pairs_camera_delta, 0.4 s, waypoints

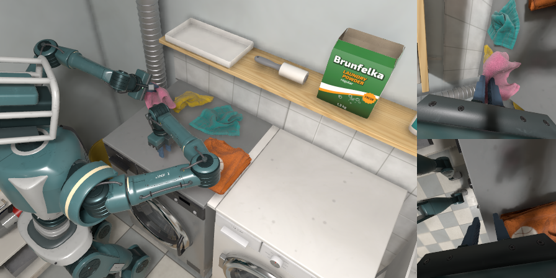R -173 49 1289, -1 66 75, 60 -59 53, 30. L -224 -213 1358, 45 -1 89, -40 89 21, 8. Base. Camera 1998, 1 -66 -75

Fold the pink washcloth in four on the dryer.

R: position x=+0 y=+0 z=+0 | L: position x=-20 y=+1 z=+15 rotation rx=-5.3 ry=-4.5 rz=-6.0 grip=-2 | base forward=+0 left=+0 turn_left=+0.0
